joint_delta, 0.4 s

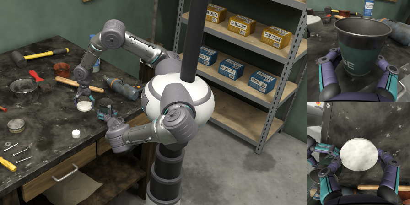R joints 124 1 -11 98 17 -28 -7, 351 -236 80, 0 0 -100, 96 -26 0, 59, tips 0 -36 96, 8 35 97, -8 35 97. L joints 55 -17 61 61 121 -27 -138, 263 -256 35, 32 -92 -21, -95 -33 0, 50, tips 0 31 95, 8 -30 97, -8 -30 97. Torso joints 322. Camera 210 1005 990, -10 -81 -58, -99 6 8

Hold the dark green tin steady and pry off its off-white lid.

R385491495410564518604485t500539488i500466492m500465492 L500500500500500500500485t500462485i500534489m500534489
